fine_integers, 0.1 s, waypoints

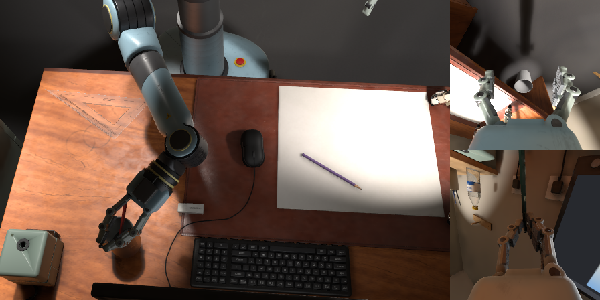R 597 -692 1002, 13 -96 -24, 96 18 -21, 7. L 501 241 870, 0 0 -100, 0 100 0, 104. Camera 909 -666 1850, -33 28 -90, 66 75 -1
59711,-69237,100198,11352,16203,-11375,689,50066,24099,86992,-3,-31414,-8,10396

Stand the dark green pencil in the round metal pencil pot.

59734,-69229,100051,11328,16227,-11330,98,50028,24152,87036,-3,-31413,-4,10400
